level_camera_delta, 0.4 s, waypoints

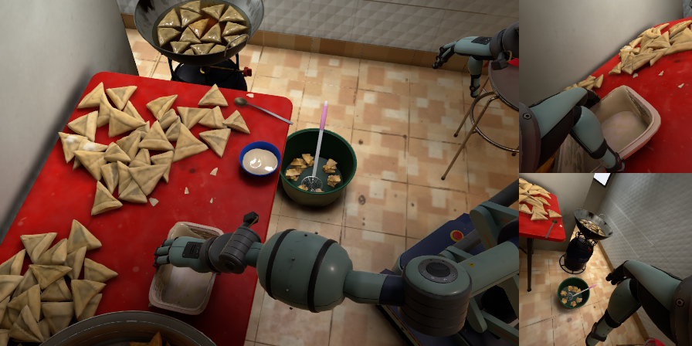R 465 808 803, 0 100 0, -56 0 83, 96, tips 15 -12 123, 21 106 124, 4 106 125, -13 107 122. L -148 930 384, -8 100 4, 96 9 -28, 96, tips 18 10 123, 20 -115 118, 4 -110 124, -12 -112 119. Camera 988, 0 83 55, 100 0 0

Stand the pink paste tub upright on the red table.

R500500500t500500500 L500509501499500500496t498474503i500513505m501513502r500506502
